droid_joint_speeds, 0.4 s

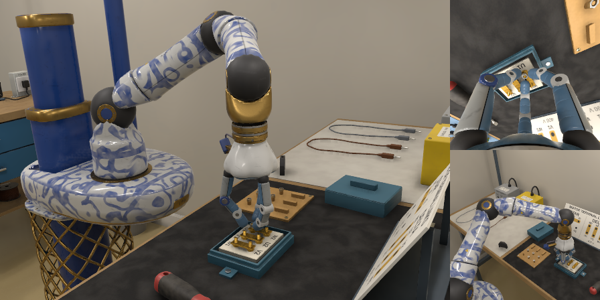R joints -30 57 -75 92 56 76 -86, 539 -127 49, 0 0 -100, 85 53 0, 15, tips 0 -16 147, 13 7 147, -13 8 146. Torso joints 425. Base. Camera 900 -715 402, -55 78 -31, 83 56 -5

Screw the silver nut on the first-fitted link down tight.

[0.12, -0.24, 0.33, 0.00, -0.29, -0.21, -1.92, 0.89, 0.000, 0.000, 0.000, 0.000, 0.000, 0.000, 0.000, 0.000, 0.000, 0.001, 0.000, 0.000, 0.000]
